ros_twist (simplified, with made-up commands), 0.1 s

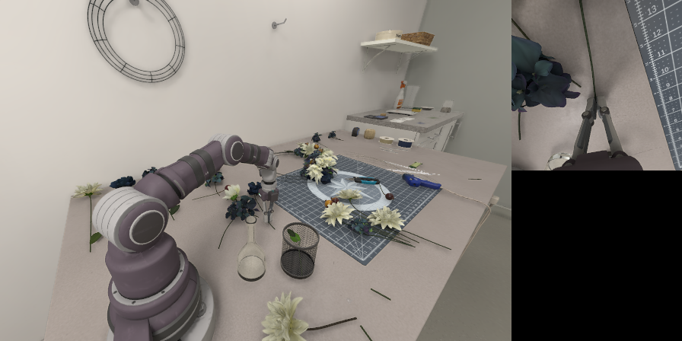R 314 170 17, 0 0 -100, 100 -6 0, 2. Camera 43 -259 419, 42 80 -43, 88 -47 0

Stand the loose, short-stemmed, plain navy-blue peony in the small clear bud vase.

twist: {linear: {x: 0.001, y: 0.001, z: 0.056}, angular: {x: 0.00, y: 0.00, z: 0.00}}
gripper: {position: 0.000}
